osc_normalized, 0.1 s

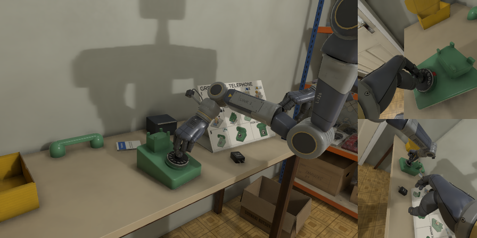R 328 -42 193, 30 20 -93, 36 88 31, 63, tips 14 7 125, 24 85 125, 6 86 126, -9 40 66, -21 39 59. L 465 360 99, 22 5 -97, 18 -98 -1, 0, tips 15 -41 123, 23 -50 125, 6 -50 124, -10 -41 63, -21 -40 57. Base. Camera -124 819 489, 75 -57 -34, -59 -81 5

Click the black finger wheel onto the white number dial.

[0.000, 0.000, 0.000, 0.000, 0.000, 0.000, -0.32, 0.000, 0.000, 0.000, 0.000, 0.000, 0.000, 0.000, 0.000, 0.000, 0.000, 0.000, 0.000, 0.000, 0.000, 0.000, -0.002, 0.005, 0.034, 0.004, -0.006, 0.003, 1.00, 0.000, -0.008, -0.003, 0.000, 0.000, 0.000, 0.001, 0.009, -0.002, 0.000, 0.000, 0.000, 0.000, 0.000, 0.000, 0.000, 0.000, 0.000]
